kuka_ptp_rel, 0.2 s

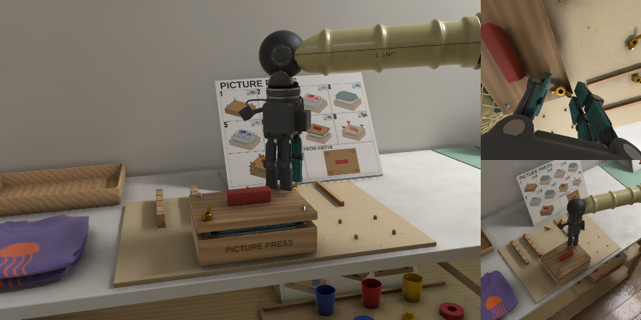R joints 90 24 88 90 91 88 17, 789 20 111, 0 0 -100, 75 -66 0, 45. Torso joints 588. Base. Camera -13 318 376, 93 -25 -26, -26 -96 -4

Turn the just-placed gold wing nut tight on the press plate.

PTP_REL {A1 -0.15, A2 0.09, A3 0.23, A4 0.07, A5 -0.05, A6 0.19, A7 -21.66}
